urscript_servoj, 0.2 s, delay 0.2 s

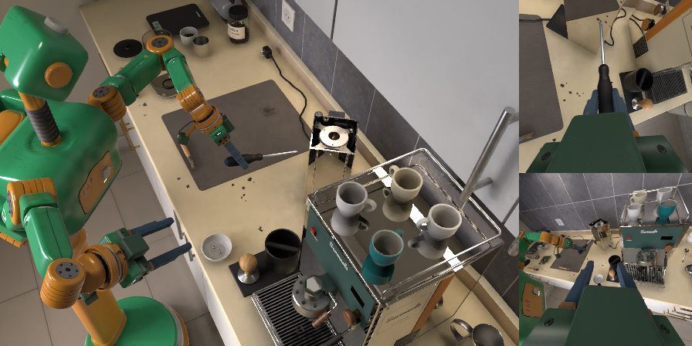R joints 149 4 132 59 -101 -111 -75, 422 -158 485, 31 80 -51, 81 -51 -30, 44. L joints 101 84 -97 135 -114 71 -83, 389 255 209, 56 0 -83, 55 -75 37, 23. Torso joints 937. Camera 716 -569 1262, -20 59 -78, 95 32 0
servoj([2.5960, 0.0684, 2.3073, 1.0338, -1.7551, -1.9374, -1.3158]) # right
rq_move(114) # right
servoj([1.7613, 1.4639, -1.6903, 2.3547, -1.9819, 1.2437, -1.4508]) # left
rq_move(180) # left
set_torso([0.937])

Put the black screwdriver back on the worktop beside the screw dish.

servoj([1.6544, 1.5035, -1.7493, 2.3672, -2.0004, 1.1061, -1.9814]) # left
rq_move(254) # left
